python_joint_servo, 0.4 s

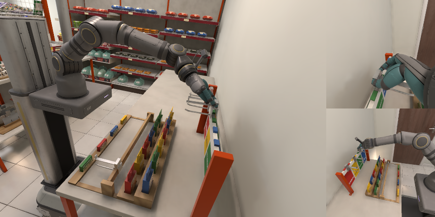R joints 21 47 27 61 98 -45 -34, 731 -162 1111, 80 0 -60, 0 -100 0, 14, tips 12 21 104, 12 58 105, 5 37 53. Torso joints 575. Base. Camera 650 -632 1313, -15 86 -48, 97 23 11
arm.servo_j([0.364, 0.816, 0.465, 1.056, 1.703, -0.788, -0.598])
arm.gripper.move(0.014)
arm.move_thumb(0.012, 0.021, 0.104)
arm.move_index(0.012, 0.058, 0.105)
arm.move_middle(0.005, 0.037, 0.053)
torso.move(0.575)
base.move(0.000, 0.000, 0.000)

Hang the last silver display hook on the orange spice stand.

arm.servo_j([0.349, 0.858, 0.450, 1.037, 1.684, -0.782, -0.579])
arm.gripper.move(0.000)
arm.move_thumb(0.014, 0.037, 0.099)
arm.move_index(0.015, 0.041, 0.100)
arm.move_middle(0.005, 0.038, 0.053)
